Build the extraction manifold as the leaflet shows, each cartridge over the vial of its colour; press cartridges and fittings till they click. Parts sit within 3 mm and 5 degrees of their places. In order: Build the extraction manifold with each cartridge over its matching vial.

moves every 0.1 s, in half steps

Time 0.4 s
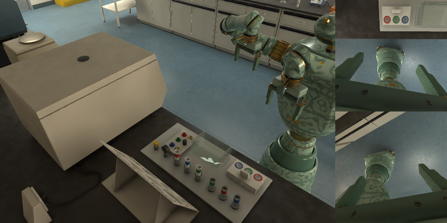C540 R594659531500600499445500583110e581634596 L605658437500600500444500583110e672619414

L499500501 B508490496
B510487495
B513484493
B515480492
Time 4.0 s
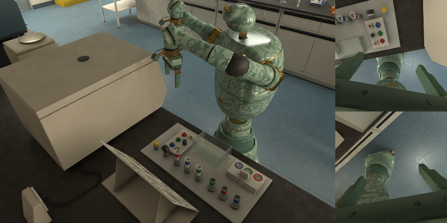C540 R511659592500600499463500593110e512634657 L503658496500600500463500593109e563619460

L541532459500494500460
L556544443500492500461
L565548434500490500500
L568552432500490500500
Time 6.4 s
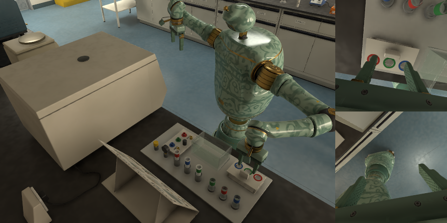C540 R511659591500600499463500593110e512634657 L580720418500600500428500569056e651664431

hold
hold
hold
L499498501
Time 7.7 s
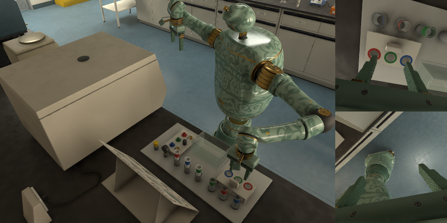C540 R511659591500600499463500593110e512634657 L568720409500600501428500569056e638660426

L482498484
hold
L500500500
hold
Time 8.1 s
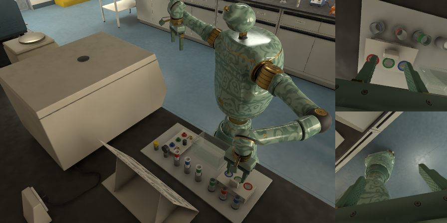C540 R511659591500600499463500593110e512634657 L566720407500600500428500569056e636660425

L500502500
L500516500
L497534500499500499500
L497542500
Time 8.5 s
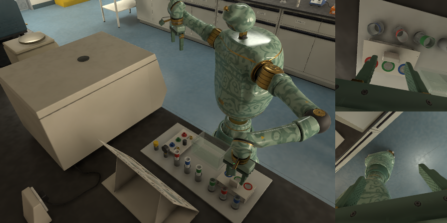C540 R511659591500600499463500593110e512634657 L565725407501600500428501569056e635660425

L499542499
L501540499
L503532500
L501518501
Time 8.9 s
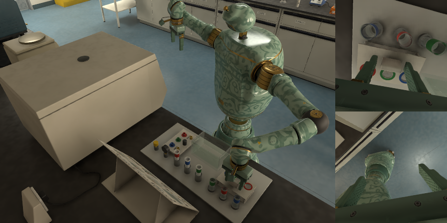C540 R511659591500600499463500593110e512634657 L566733406501600500428501569056e633661424

hold
hold
L500498500500498500471
hold
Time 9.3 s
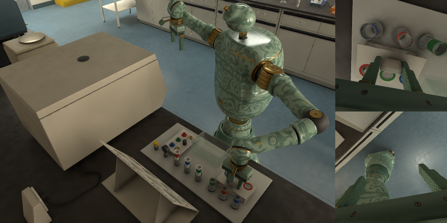C540 R511659591500600499463500593110e512634657 L565733406501600500427501569039e633661424

L500500500500500500500
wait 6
L501502501
hold
hold
L500474500
L500444500
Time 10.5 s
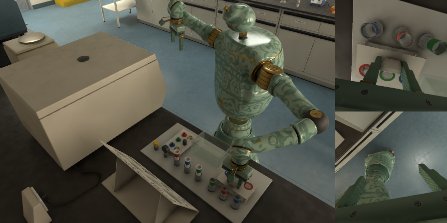C540 R511659591500600500463500593110e512634657 L565731407501600500427501569039e634661425

L500418503
L498402510
L488398525
L479408542
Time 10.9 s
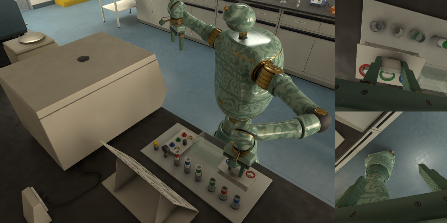C540 R511659591500600500463500593110e512634657 L564711409500600499427501569039e635659425

L468440565
Re500502500 L460472586e465476494
L455492596
L454500597
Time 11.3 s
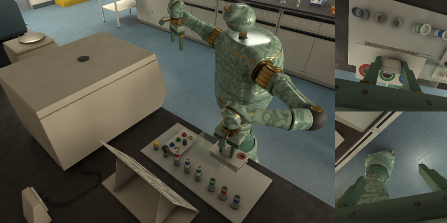C540 R511659591500600500463500593110e512634657 L556703426501600499427501569039e627654423

L455508599
L455508596
L460508586
L468508571
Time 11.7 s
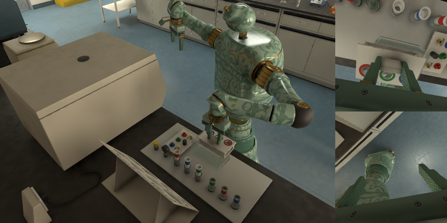C540 R511659591500600500463500593110e512634657 L546705446501600499427501569039e614650423

L481504542
L494500514
hold
hold
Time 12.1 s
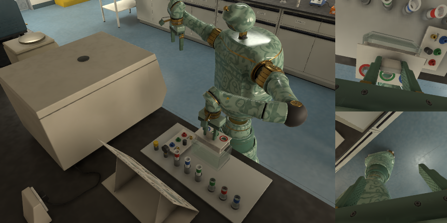C540 R511659591500600500463500593110e512634657 L544706451500600500427501569039e610649423

L500508500
L497520500
L499534501498502504500
L500542500498502510500e511514498
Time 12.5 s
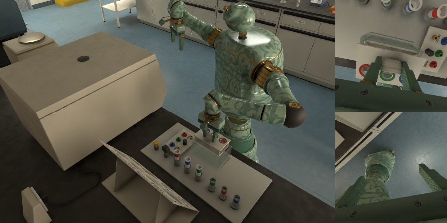C540 R511659591500600499463500593110e512634657 L543710451499600499428500569039e610651423

L503538500498500510500
L503528500498498510500
L504516502
L507508502
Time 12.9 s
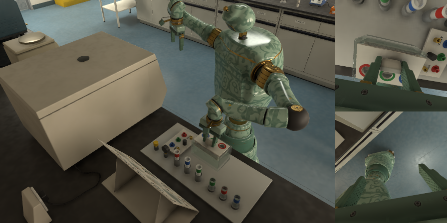C540 R511659591500600499463500593110e512635657 L544717451493600498427496569039e613653423

L506506500
L503510500
L500514500502500496500
L500520500503500492500
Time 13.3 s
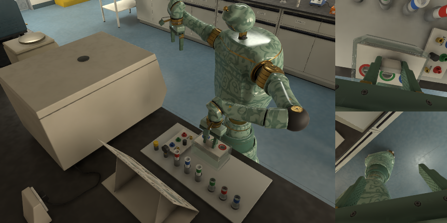C540 R511659591500600499463500593110e512635657 L544719451493600498427496569039e612654423

L497526500502500490500
L497532500500500492500
L497534500502500496500
L500534500
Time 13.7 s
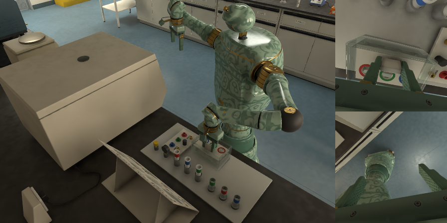C540 R511659591500600499463500593110e512635657 L543727451500600500427500569039e608656423

L501526501501500499500
L501518501
L501510501
hold
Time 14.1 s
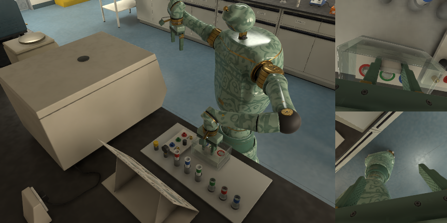C540 R511659591500600499463500593110e512634657 L543731451501600500427501569039e607657423

hold
hold
L501502499500500500511
hold
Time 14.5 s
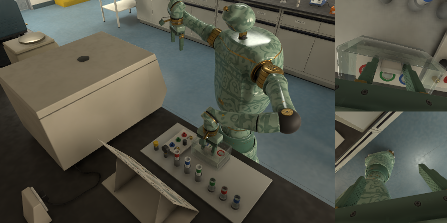C540 R511659591500600499463500593110e512635657 L543731451501600500427501569050e607657423

L500500500
hold
L501484501
L500460500
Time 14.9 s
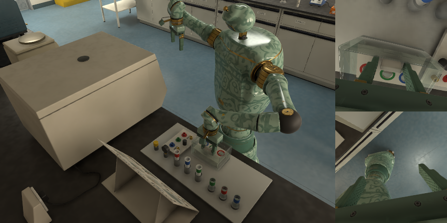C540 R511659591500600499463500593110e512635657 L543729451501600500427501569050e607657423

L500440500
L501430499
L506434478500500500490
L512450440
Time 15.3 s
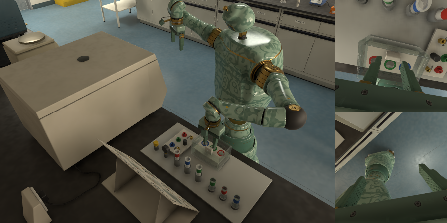C540 R511659592500600499463500593110e512634657 L544716449500600500427500569040e611653423

L517470410
L521488396
L521502393
L519512395
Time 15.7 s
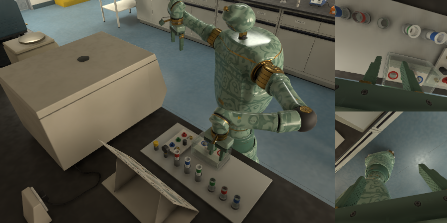C540 R511659591500600499463500593110e512635657 L548713425500600501427500569040e620655423

L521522396
L522532398
L519534406e499502499
L516534420
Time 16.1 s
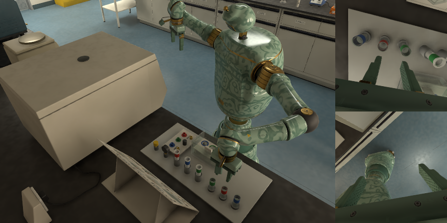C540 R511659591500600499463500593110e512634657 L553719404501600501427500569040e622657423

L511526444
L504514475
L500502494
hold
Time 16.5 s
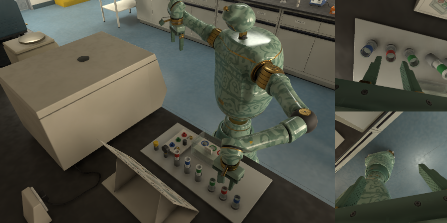C540 R511659591500600499463500593110e512634657 L554722399501600500427500569040e621657423

hold
L501522501
L503540503
L503544500
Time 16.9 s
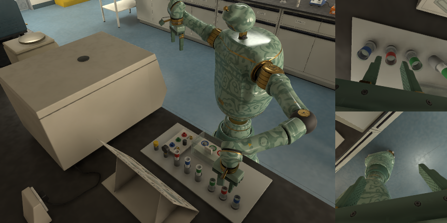C540 R511659591500600499463500593110e512634657 L554728399501600500427501569040e621658423

L501536499
L501522501
hold
hold
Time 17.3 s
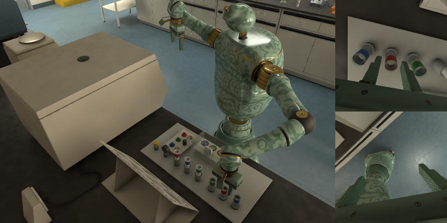C540 R511659591500600499463500593110e512634657 L554732399501600500427501569040e620659423

L500498500500500500479
hold
L500500500
hold
L500500500500500500496
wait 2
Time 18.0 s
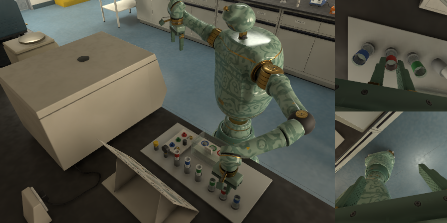C540 R511659591500600499463500593110e512634657 L554732399501600500427501569023e620659423

L501476501
L503450506
L505436526
L505430550
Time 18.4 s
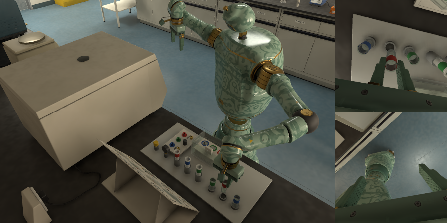C540 R511659591500600500463500593110e512634657 L555721403500600500427501569023e623658423

L506428565
L507428572
L509430577
L510436581
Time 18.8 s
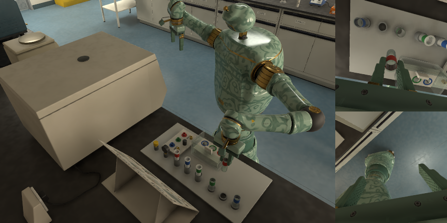C540 R511659591500600500463500593110e512634657 L556707416500600499427501569023e628656423

L510446587
L509458592500502497500
L511480599
L511506599501500499500
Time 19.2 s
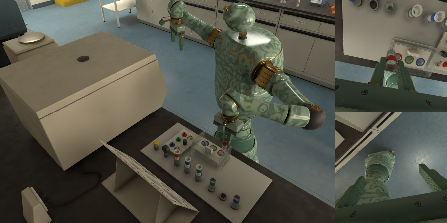C540 R511659591500600500463500593110e512634657 L558699439501600498428502569023e627654423

L510542581
L509570560e492506497
L506578536e496508498
L502568517
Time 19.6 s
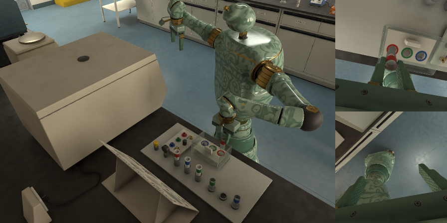C540 R511659591500600499463500593110e512634657 L559711449501600499428502569023e625655423

L501542507
hold
hold
hold
hold
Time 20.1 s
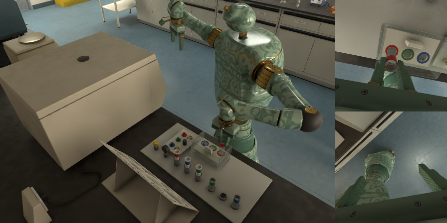C540 R511659591500600499463500593110e512634657 L559717450501600499428501569023e625656423

L499514501
L497528500501498501500
L499538501
L500542500
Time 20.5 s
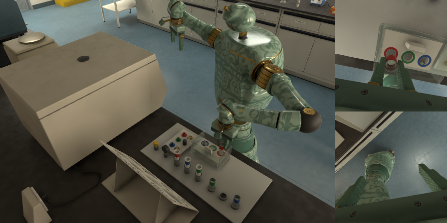C540 R511659591500600499463500593110e512634657 L559722450501600500427500568023e625657423

L500540500
L501532501
L501518501
hold
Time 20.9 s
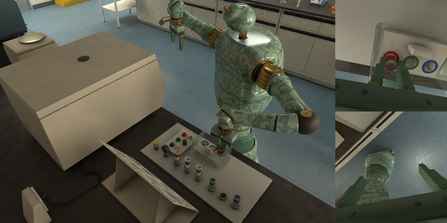C540 R511659591500600499463500593110e512634657 L559729450501600500427500569023e624659423

hold
hold
L501500499500500500510
L501500499500500500507
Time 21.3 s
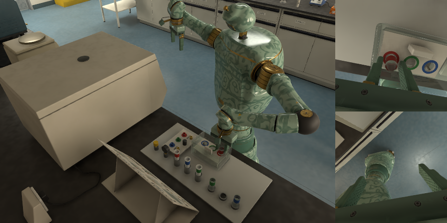C540 R511659591500600499463500593110e512634657 L559729450501600500427501569033e624659423

hold
hold
L501486501
L501460501
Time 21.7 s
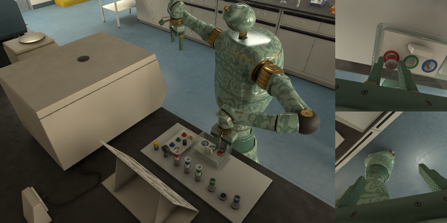C540 R511659591500600499463500593110e512634657 L559727450501600500427501568030e624659423

L497438494
L492428483
L484432460500500500510
L474446431
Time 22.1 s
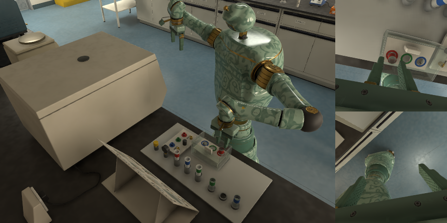C540 R511659591500600499463500593110e512634657 L556712444500600500427500569030e626656423

L466472411
L462504404
L462530404
L464544405e465500497
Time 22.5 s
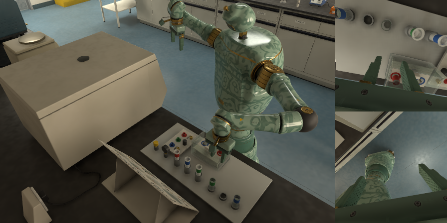C540 R511659591500600499463500593110e512634657 L548714423501600501427500568040e621656423

L466546414e463500499
L472544425
L482534448
L492516477
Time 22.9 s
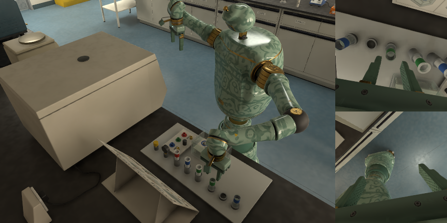C540 R511659591500600499463500593110e512634657 L543722409501600501427500569040e613656423

L499504496
hold
hold
L501520499
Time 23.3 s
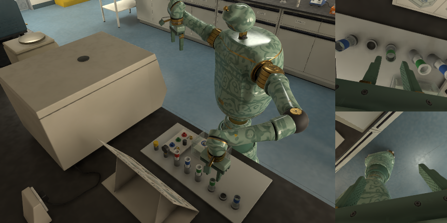C540 R511659591500600499463500593110e512634657 L543723409501600500427500569040e613656423

L501538499
L501542501
L501536501
L500522500
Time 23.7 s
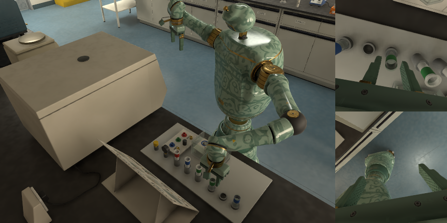C540 R511659591500600499463500593110e512634657 L543731409501600500427501569040e612659422

hold
hold
L501498501499500501479
hold
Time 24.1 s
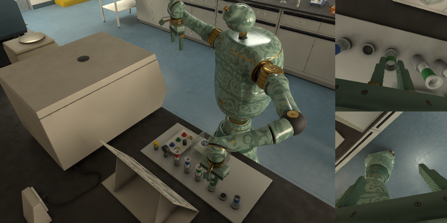C540 R511659591500600499463500593110e512634657 L543732409500600499427501569023e612659422

L503500500
hold
L500500500501500499496
hold
